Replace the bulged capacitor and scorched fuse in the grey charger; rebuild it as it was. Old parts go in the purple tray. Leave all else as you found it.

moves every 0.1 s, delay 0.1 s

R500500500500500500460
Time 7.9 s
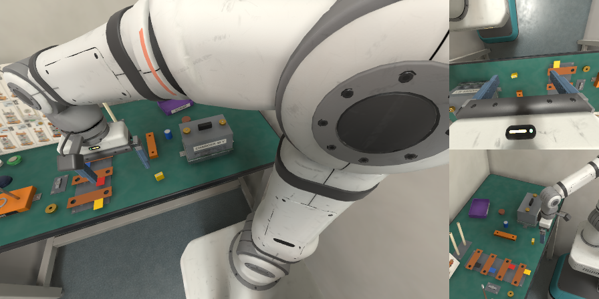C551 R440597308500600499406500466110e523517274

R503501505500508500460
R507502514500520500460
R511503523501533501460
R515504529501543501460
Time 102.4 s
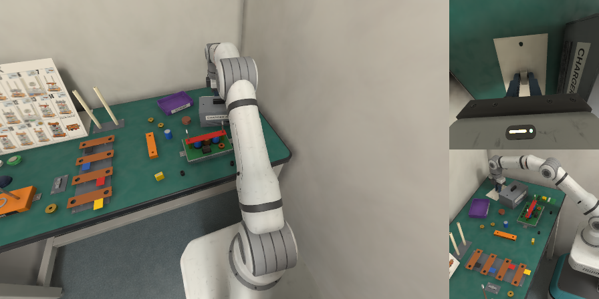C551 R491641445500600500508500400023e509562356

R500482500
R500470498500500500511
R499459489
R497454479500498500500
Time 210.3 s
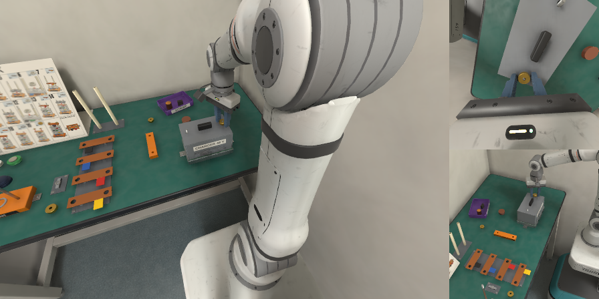C551 R500615372500600500419500558031e521518290

R500499500499439500500
R500499500499440500500
R500500500500440499500
R500500500500440499500
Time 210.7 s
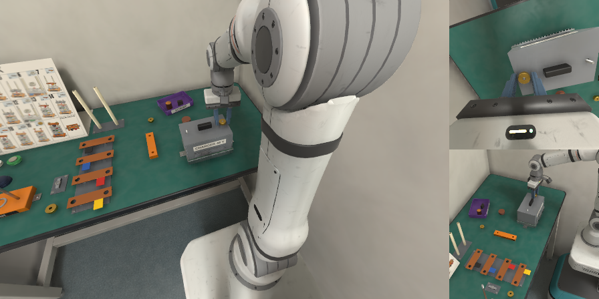C551 R500614372500600500404500472031e521518290

R500500500500439500500
R500500500500439500500
R500500500500440500500
R500500500500440499500
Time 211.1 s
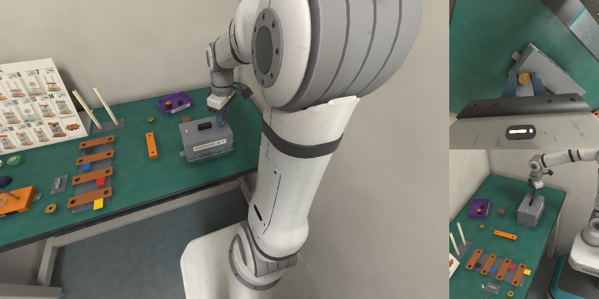C551 R500614372500600500462500408031e521518290

R500500500500439499500
R500500499500439500500
R500500500500440500500
R500500500500440500500
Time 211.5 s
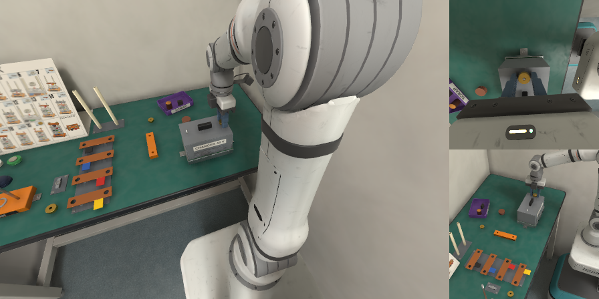C551 R500615372500600500548500412031e521518290

R500499500500439499500
R501499500500439499500
R500500500500444500500
R500500500500465500500
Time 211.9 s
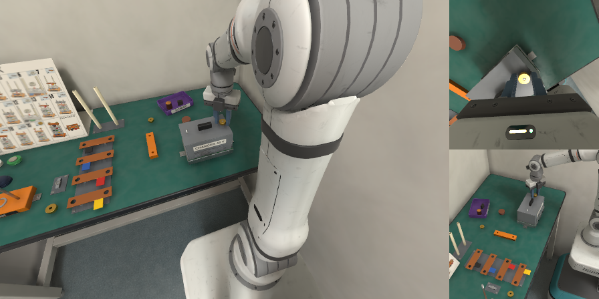C551 R500614372500600500598500482031e521518290

R500500500500487500500
hold
R500500500500500500500
R500500500500504500469
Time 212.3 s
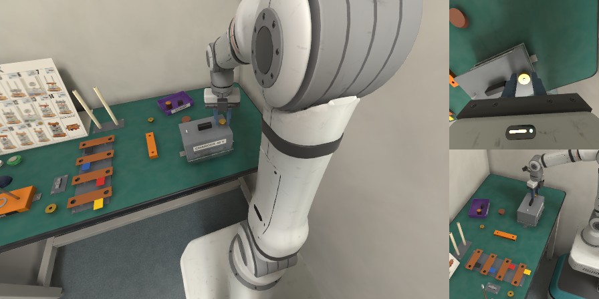C551 R500615372500600500600500503031e521518290

R500500500500525500500
R500500500500547500500
R500500500500558501500
R500500500500561501500
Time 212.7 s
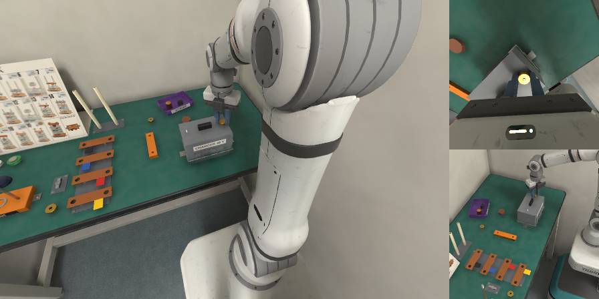C551 R500615372500600500591500459025e521518290

R500500500500561500500
R500500500500561500500
R500500500501561500500
R500500500501560500500
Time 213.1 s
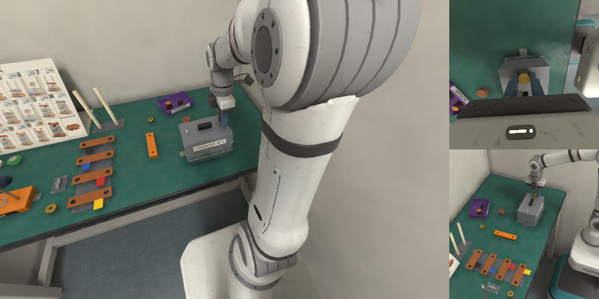C551 R500615372500600500524500403025e521518290

R500500500501560501500
R500500500501561501500
R500500500501561501500
R500500500500560500500
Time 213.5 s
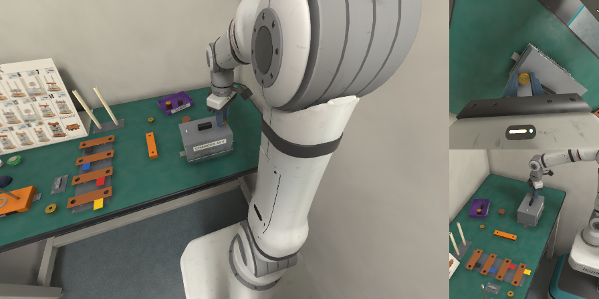C551 R500615372500600500439500421025e521518290

R500500500500560500500
R500500500500561500500
R500500500500561500500
R500500500501561500500
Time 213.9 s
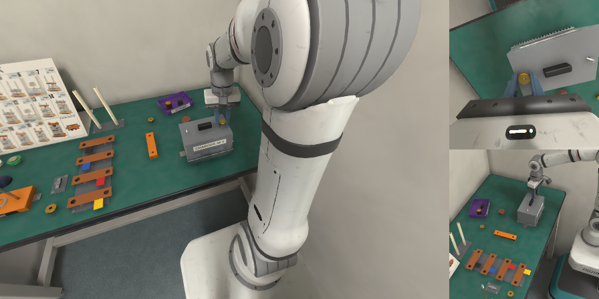C551 R500615372500600499400500498025e521518290

R500500501501560500500
R500500500501560501500
R500500500501561501500
R500500500500561501500
